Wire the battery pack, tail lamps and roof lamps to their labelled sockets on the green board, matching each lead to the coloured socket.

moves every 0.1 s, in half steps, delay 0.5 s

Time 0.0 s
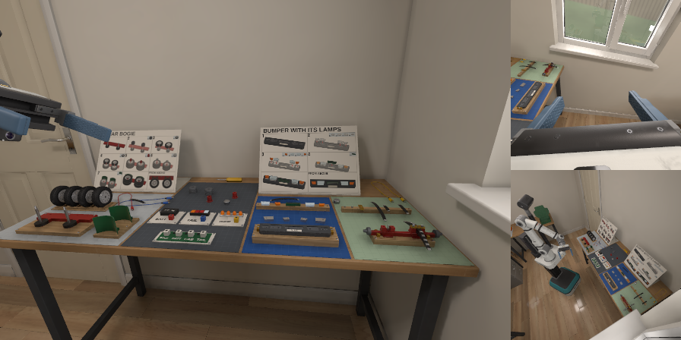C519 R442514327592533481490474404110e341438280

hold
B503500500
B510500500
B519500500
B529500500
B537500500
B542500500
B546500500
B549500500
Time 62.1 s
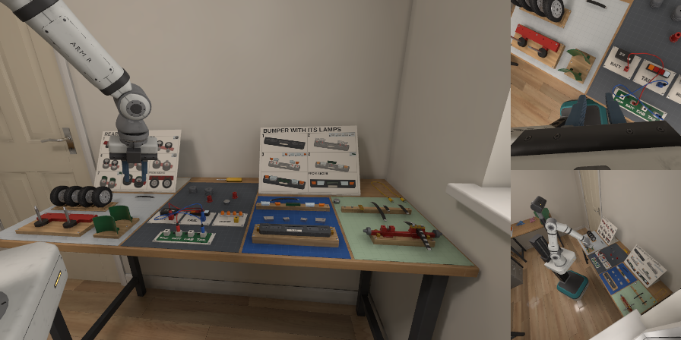C519 R403561411476595520590514542032e396443334

R436496524517500494500
R460498514512502496500
R481500507
hold
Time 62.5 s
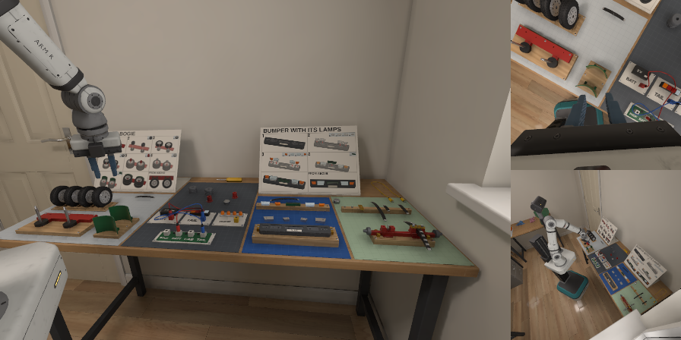C519 R378559420491594532590494544032e386442332

hold
hold
hold
hold
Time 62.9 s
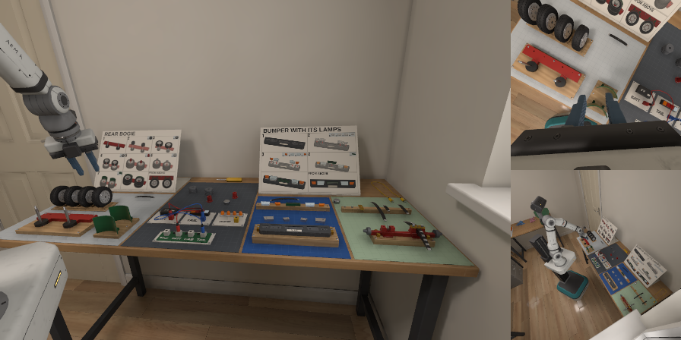C519 R368558424494591540589487543032e382442333

hold
R502500499
hold
hold
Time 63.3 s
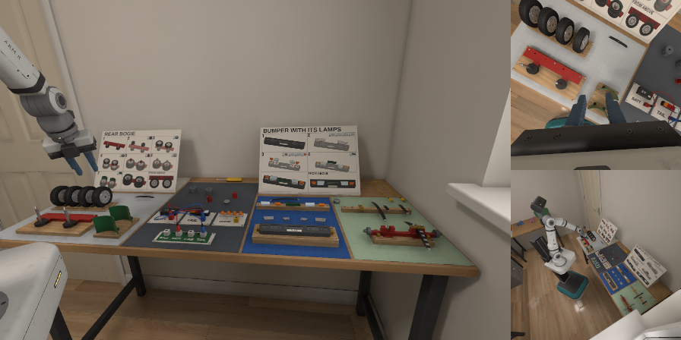C519 R368558424494591540590487543032e382442333

hold
B502500499
B505500498
B508500495
B513500490
B518500485
B522500481
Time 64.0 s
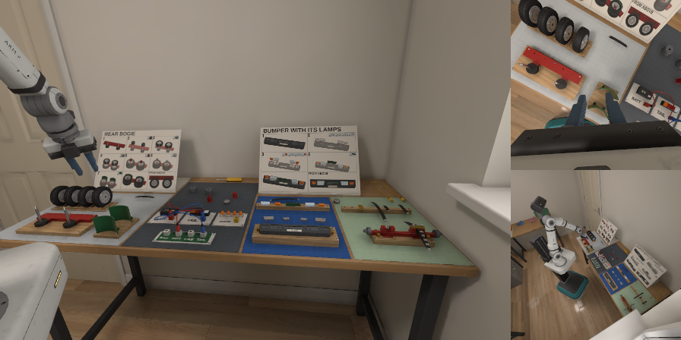C519 R368558424494591540590487543032e383442333

B525500477
R500500500 B529500473
B534499469
B538499465
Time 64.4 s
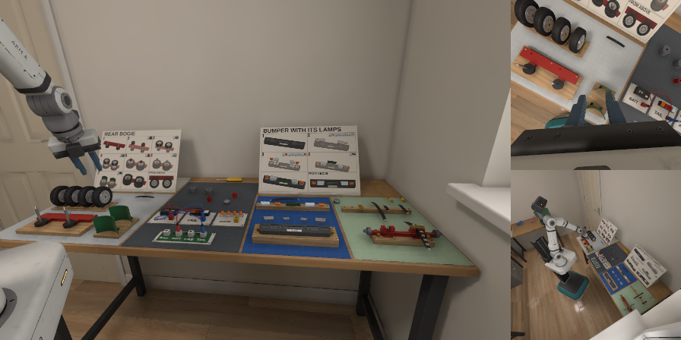C519 R374558426495591540590487542032e388442335

B542499462
B545498460
B547498457
R503500501 B549497455
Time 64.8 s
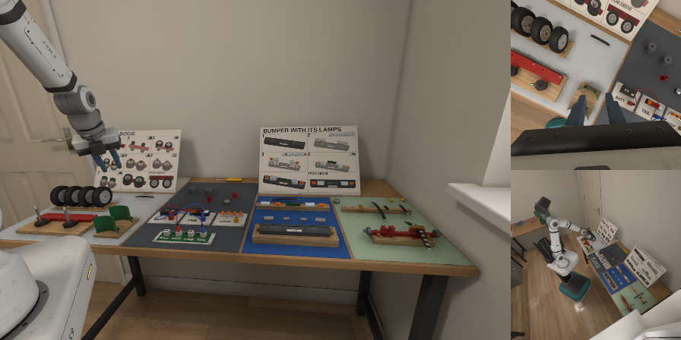C519 R392558432496591541592487538032e401442340

B552497453
B554496453
B556496452
B557496452
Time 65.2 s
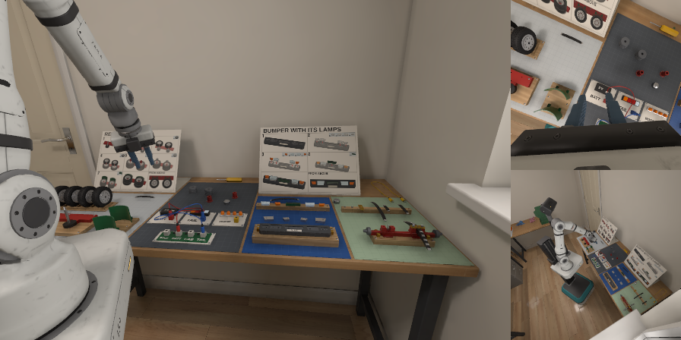C519 R419558439499591541594487531032e421442346

B558495452
B558495452
B558494454
B558494457
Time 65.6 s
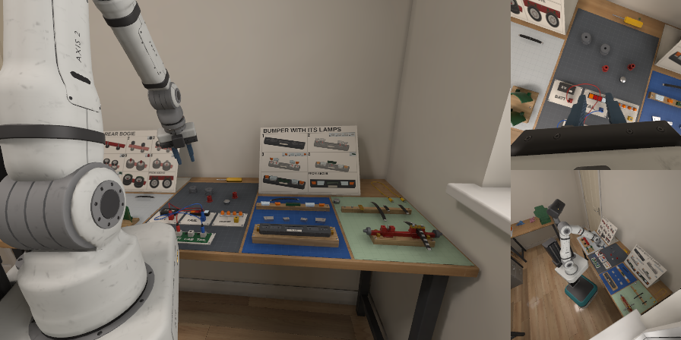C519 R449558443503591541597487522032e447442351

B557494460
B556494463
R499500498 B555494467
B554494471
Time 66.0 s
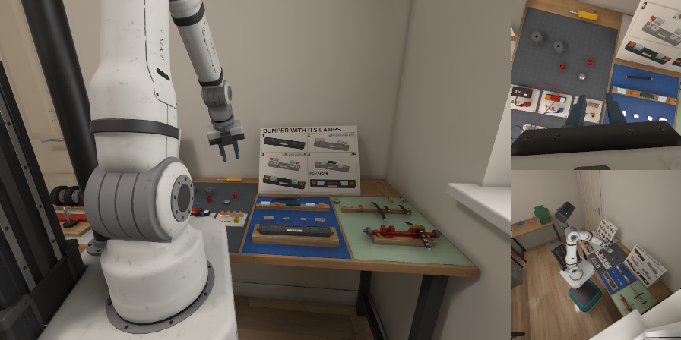C519 R488558445507591540599487511032e475442354

B551495473
B549495476
R498500501 B546495477
B543495478
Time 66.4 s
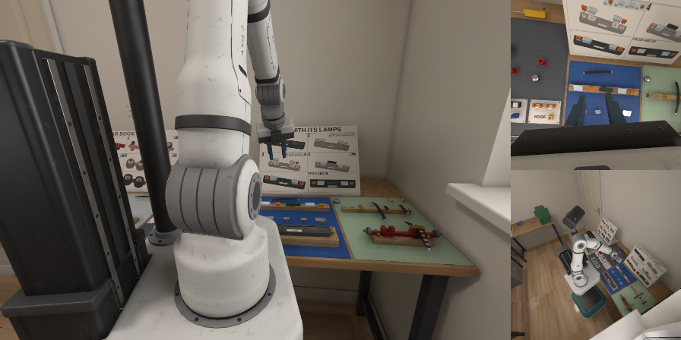C519 R532558441513591539599487498032e504442354

B540495479
B537494481
R500500500 B533495484
B529495487
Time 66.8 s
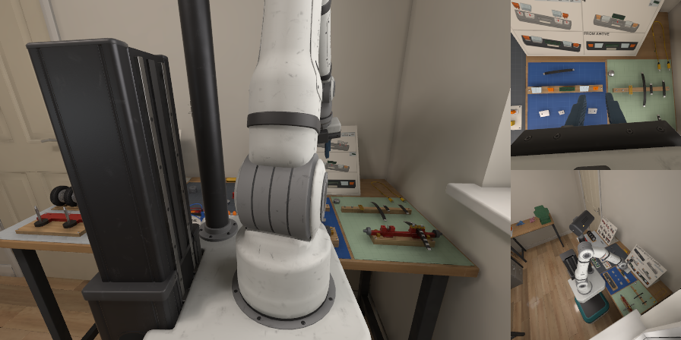C519 R564558436516591537599487489032e528442351

B525494491
B521494493
B517494495
B513494497
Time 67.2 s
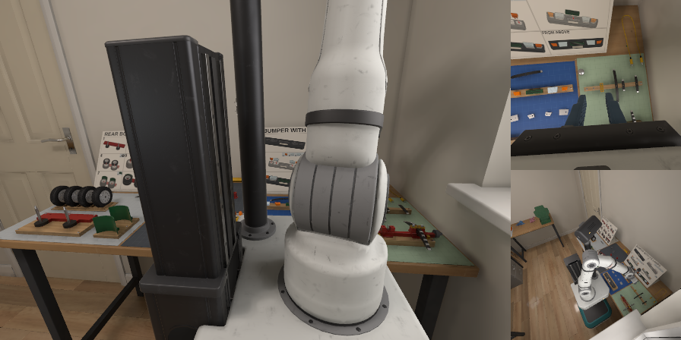C519 R586558430518591536598487482032e546442348

B508494498
hold
hold
hold
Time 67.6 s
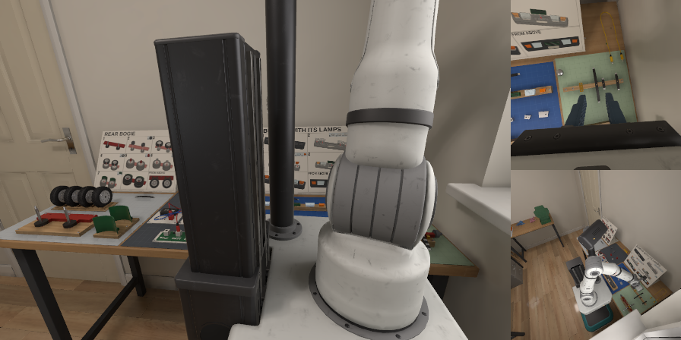C519 R600559426520591535597487478032e556442345

hold
R505508506494500501500 B500500500
R512518514486498503500
R521534528473498505500
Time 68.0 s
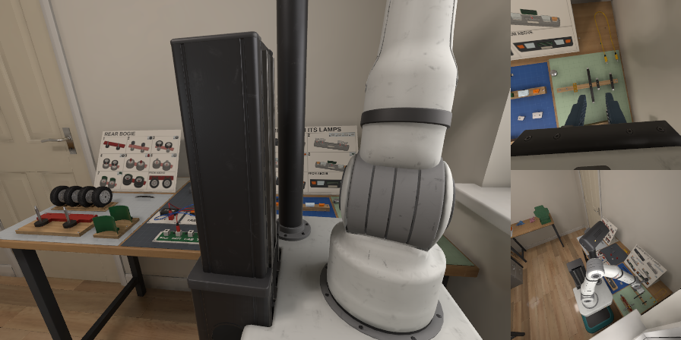C519 R603559426520591535597487478032e558442345

R528546537463496507500
R537558546454496510500
R542566552447496511500
R544570556446494512500
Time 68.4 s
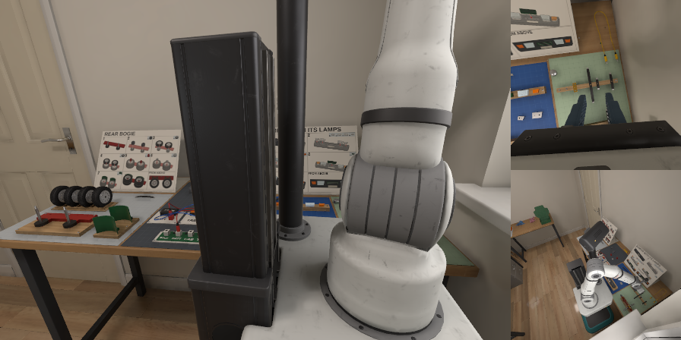C519 R604560427519593531597487479032e560443349

R544568556444494513500
R542564552446494512500
R542562551450496512500
R536558544459496512500
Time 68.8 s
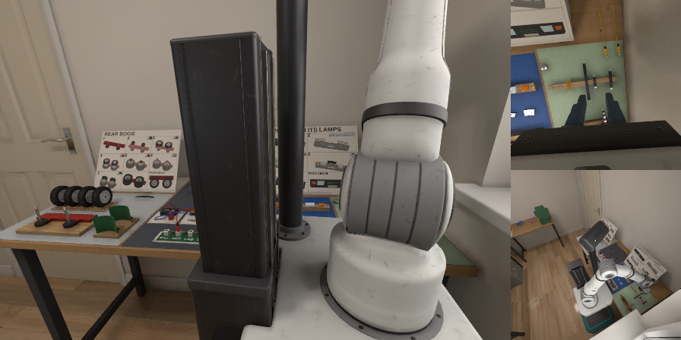C519 R612572436511599499598489486032e571456372

R532552540464496509500
R523540531474498506500
R515530521484498504500
R510514511
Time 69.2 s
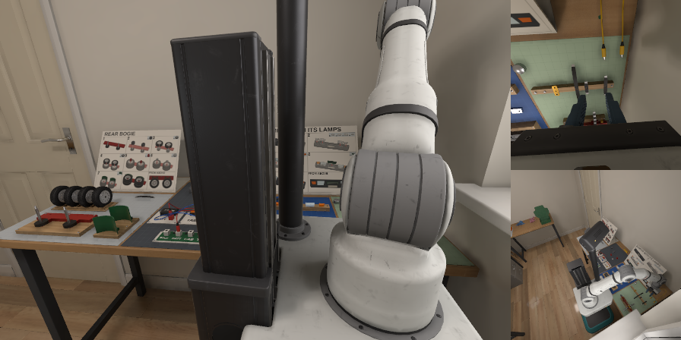C519 R621587448502592460600495493032e583488399

R504504503498500501500
hold
hold
hold
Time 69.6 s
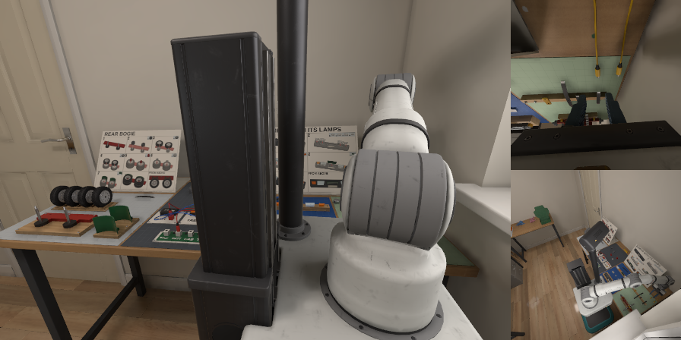C519 R626595454498582443600500495032e588519409

hold
hold
R498498501
hold
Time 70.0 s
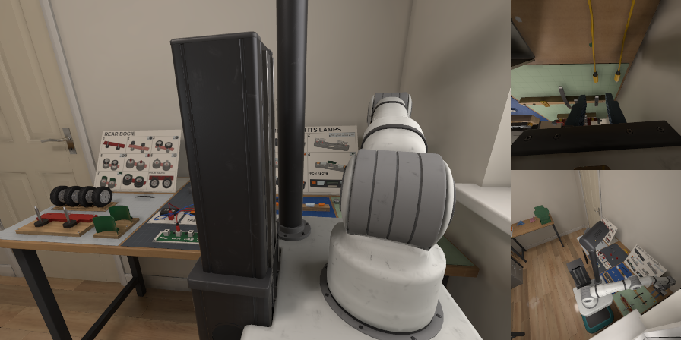C519 R627597455497581441600500496032e589521410

R498500501
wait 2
R502510499502502499490
R502524499
R504540498502502499500
